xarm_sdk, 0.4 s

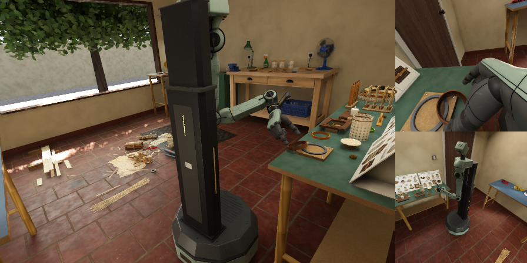R 140 -406 61, -4 -75 -66, -99 11 -7, 70, tips 19 -4 149, 20 116 150, 8 52 90, -13 48 80. Base. Camera -828 -713 499, 67 64 -37, 67 -74 -8
arm.set_servo_cartesian([139.6, -405.6, 60.8, -174.2, -48.6, -100.8])
arm.set_gripper_position(513)
arm.move_thumb(19.4, -4.3, 148.6)
arm.move_index(19.6, 116.3, 150.0)
arm.move_middle(7.8, 52.5, 89.6)
arm.move_ring(-13.3, 48.4, 79.6)
base.move(0.0, 0.0, 0.0)

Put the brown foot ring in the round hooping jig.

arm.set_servo_cartesian([139.5, -415.5, 52.1, -175.8, -51.7, -99.6])
arm.set_gripper_position(474)
arm.move_thumb(19.4, -0.3, 149.6)
arm.move_index(19.6, 112.3, 151.0)
arm.move_middle(7.8, 52.9, 89.6)
arm.move_ring(-13.4, 48.6, 79.5)
